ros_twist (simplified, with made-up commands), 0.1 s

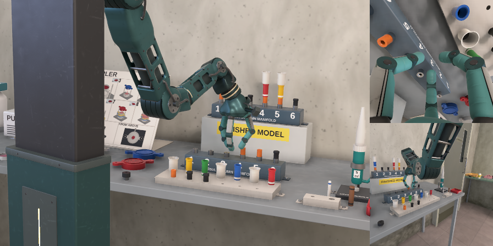R 558 -37 106, 1 0 -100, -72 70 0, 30, tips 0 -23 152, 20 12 152, -21 12 152. Base. Camera -1019 -1038 551, 78 59 -20, 61 -79 3

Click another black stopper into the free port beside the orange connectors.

twist: {linear: {x: -0.216, y: 0.004, z: -0.019}, angular: {x: 0.00, y: 0.00, z: 0.00}}
gripper: {position: 0.022}
thumb: {thumb_x: 0.000, thumb_y: 0.000, thumb_z: 0.000}
index: {index_x: 0.007, index_y: 0.004, index_z: 0.011}
middle: {middle_x: -0.013, middle_y: 0.005, middle_z: 0.003}
cmd_vel: {linear: {x: 0.000, y: 0.000}, angular: {z: 0.00}}
